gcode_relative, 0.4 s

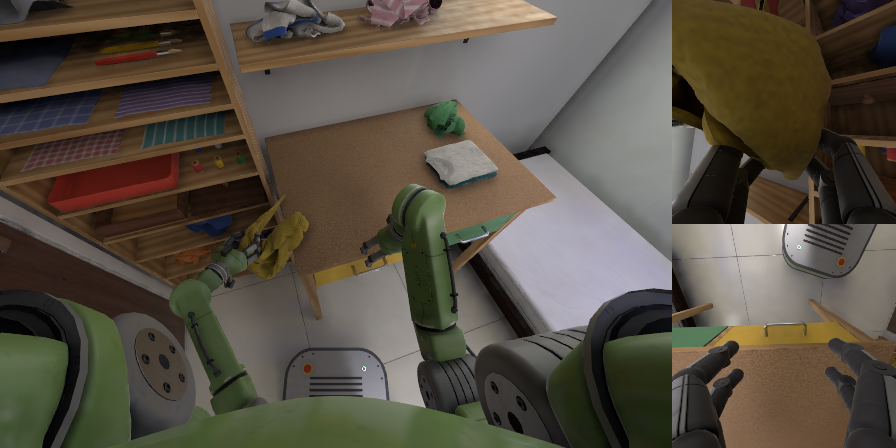R 403 -141 916, 14 4 -99, -29 96 0, 100, tips 18 -58 147, 18 58 147, -18 57 147, -18 -58 147. L 478 263 853, 85 -26 -45, 30 95 1, 2, tips 19 10 146, 18 -8 145, -18 -8 147, -18 10 148. Base. Head 0 57. Camera 110 -2 1523, 53 0 -85, 0 -100 0

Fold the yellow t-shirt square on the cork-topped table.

T1 G91 G1 X0.0 Y-0.3 Z-0.1 A0.0 B0.0 C0.0 S100.5
T2 G91 G1 X-8.3 Y8.9 Z-0.2 A-0.3 B-0.1 C-1.4 S0.0
